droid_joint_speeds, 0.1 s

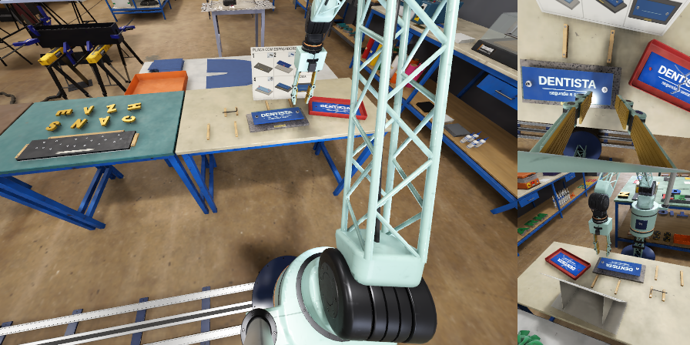R joints 11 44 84 0 51 171, 897 -165 1021, 1 0 -100, -2 -100 0, 60. Torso joints 146. Base. Camera 52 199 1565, 57 -9 -82, -15 -99 0

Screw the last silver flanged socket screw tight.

[0.00, -0.34, 0.31, 0.00, 0.04, 0.00, 0.66, 0.000, 0.000, 0.000, 0.00]
